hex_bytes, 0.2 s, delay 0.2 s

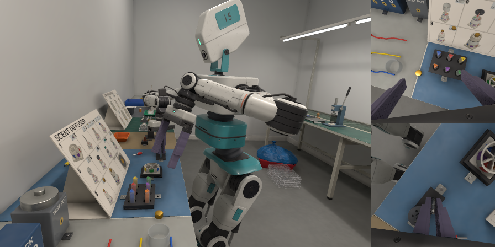R -109 407 1045, 0 100 -1, -80 -1 -60, 11. L -62 275 663, -33 93 -18, -49 0 87, 128. Base. Camera 449, 1 24 97, 100 -5 0

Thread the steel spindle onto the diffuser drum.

90C91E76A7FF80E475FFF800800800800800800000800800800
